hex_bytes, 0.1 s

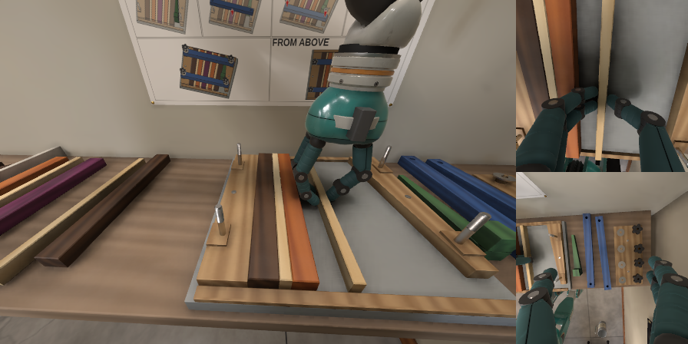R 399 -43 181, 1 97 26, 100 0 -5, 126, tips 0 -75 146, 12 74 147, -12 74 147. L 99 172 205, -4 100 0, 100 4 -3, 13, tips 0 15 145, 12 -15 146, -12 -15 146. Base. Head 9 33. Camera 211, 0 55 84, 100 0 0

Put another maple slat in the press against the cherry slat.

8008008008008008000008008008008008008008008008008008057FA81D80D7FFE5D800800800800800800800800800800800800800800
